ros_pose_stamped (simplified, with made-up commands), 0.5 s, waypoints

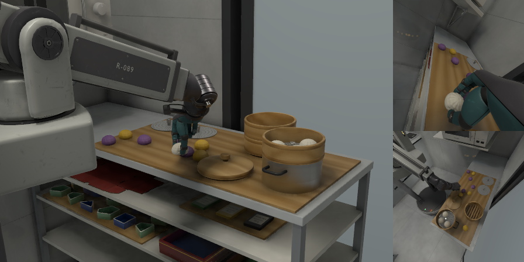R 527 217 66, -5 9 -99, 35 93 7, 35, tips 15 20 122, 24 70 123, 6 70 123, -8 30 77, -18 32 69. Base. Camera -195 -826 523, 57 76 -31, 79 -61 -2
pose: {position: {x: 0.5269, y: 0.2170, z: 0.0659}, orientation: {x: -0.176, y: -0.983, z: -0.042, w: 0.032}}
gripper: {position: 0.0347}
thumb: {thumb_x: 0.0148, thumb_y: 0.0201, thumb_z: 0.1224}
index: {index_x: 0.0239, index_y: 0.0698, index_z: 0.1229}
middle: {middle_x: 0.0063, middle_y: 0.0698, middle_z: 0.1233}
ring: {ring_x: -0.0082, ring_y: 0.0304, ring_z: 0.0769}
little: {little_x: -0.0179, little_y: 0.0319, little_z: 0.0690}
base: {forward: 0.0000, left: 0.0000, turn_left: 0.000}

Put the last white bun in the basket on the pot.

pose: {position: {x: 0.5710, y: 0.1745, z: 0.0937}, orientation: {x: -0.295, y: -0.954, z: -0.046, w: 0.026}}
gripper: {position: 0.0307}
thumb: {thumb_x: 0.0149, thumb_y: 0.0229, thumb_z: 0.1221}
index: {index_x: 0.0236, index_y: 0.0677, index_z: 0.1225}
middle: {middle_x: 0.0063, middle_y: 0.0688, middle_z: 0.1231}
ring: {ring_x: -0.0082, ring_y: 0.0304, ring_z: 0.0767}
little: {little_x: -0.0178, little_y: 0.0323, little_z: 0.0688}
base: {forward: 0.0000, left: 0.0001, turn_left: 0.000}
